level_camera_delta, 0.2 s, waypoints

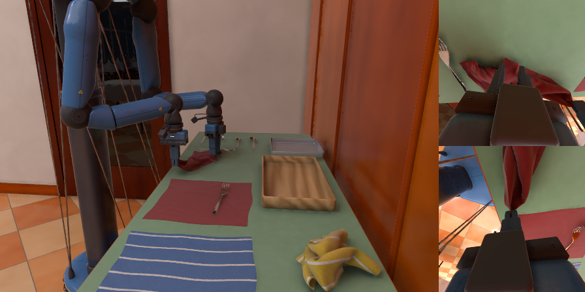R -170 409 1145, 0 100 0, 99 0 -13, 2. L -23 416 1305, 0 100 0, -39 0 -92, 30. Base. Camera 468, 0 29 96, 100 1 0

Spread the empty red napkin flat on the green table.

R500501501500500500501 L502527501500496500500 B500500500
